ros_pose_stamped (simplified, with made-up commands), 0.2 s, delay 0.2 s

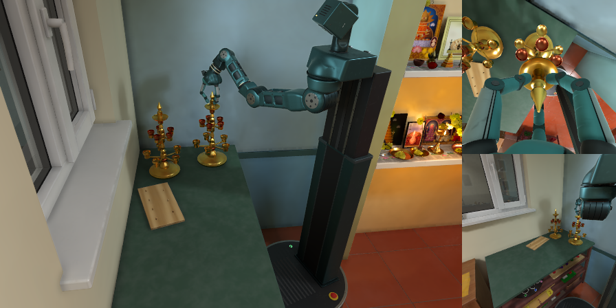R 287 -563 366, -1 0 -100, -92 40 1, 30, tips 0 -24 152, 20 11 152, -20 11 152. Base. Camera 947 925 1019, -40 -76 -51, -89 45 3
pose: {position: {x: 0.2866, y: -0.5628, z: 0.3662}, orientation: {x: 0.547, y: -0.837, z: 0.000, w: 0.005}}
gripper: {position: 0.0298}
thumb: {thumb_x: 0.0000, thumb_y: -0.0241, thumb_z: 0.1522}
index: {index_x: 0.0198, index_y: 0.0114, index_z: 0.1522}
middle: {middle_x: -0.0195, middle_y: 0.0113, middle_z: 0.1518}
base: {forward: 0.0000, left: 0.0000, turn_left: 0.000}

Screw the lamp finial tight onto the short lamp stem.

pose: {position: {x: 0.2868, y: -0.5621, z: 0.3669}, orientation: {x: 0.780, y: -0.626, z: 0.003, w: -0.002}}
gripper: {position: 0.0203}
thumb: {thumb_x: 0.0000, thumb_y: -0.0195, thumb_z: 0.1523}
index: {index_x: 0.0149, index_y: 0.0085, index_z: 0.1526}
middle: {middle_x: -0.0156, middle_y: 0.0093, middle_z: 0.1522}
